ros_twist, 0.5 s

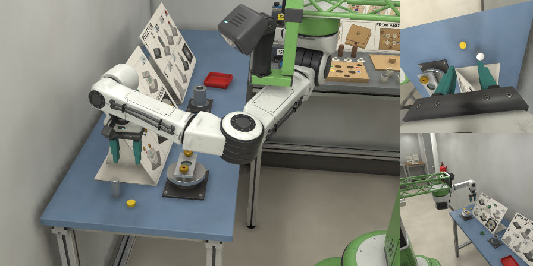R 779 238 141, 0 -1 -100, 100 8 0, 49. Base. Camera 385 1272 886, 16 -84 -52, -98 -19 0

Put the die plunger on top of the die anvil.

twist: {linear: {x: 0.070, y: -0.006, z: -0.079}, angular: {x: 0.00, y: 0.01, z: -0.02}}
gripper: {position: 0.049}
cmd_vel: {linear: {x: 0.000, y: 0.000}, angular: {z: 0.000}}
